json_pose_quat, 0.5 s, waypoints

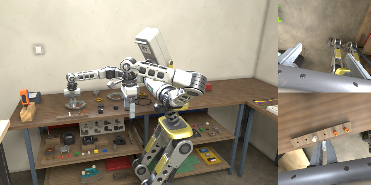R 586 -346 102, 0 0 -100, -100 7 0, 10. L 321 346 344, 0 0 -100, 0 -100 0, 110. Base. Camera 525 1282 789, -24 -90 -35, -97 26 1
{"right": {"position": [0.586, -0.346, 0.102], "rotation": [0.000, 0.683, -0.730, 0.001], "gripper": 0.010}, "left": {"position": [0.321, 0.346, 0.344], "rotation": [0.000, 1.000, 0.001, 0.000], "gripper": 0.110}, "base": [0.000, 0.000, 0.000]}

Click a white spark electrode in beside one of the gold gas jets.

{"right": {"position": [0.587, -0.346, 0.106], "gripper": 0.000}, "base": [-0.006, 0.000, 0.000]}
